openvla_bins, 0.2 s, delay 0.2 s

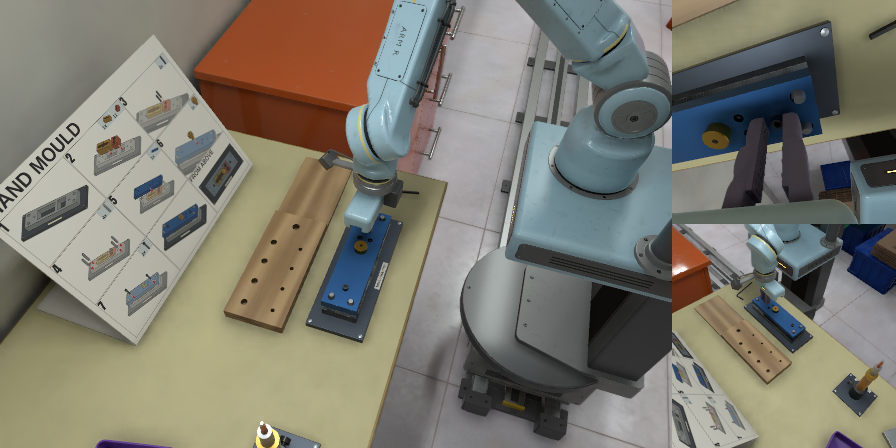R 61 -12 916, 0 62 79, 40 -72 57, 14. Camera 1520, -1 -62 -79

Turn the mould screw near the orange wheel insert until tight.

126 128 128 128 73 58 48
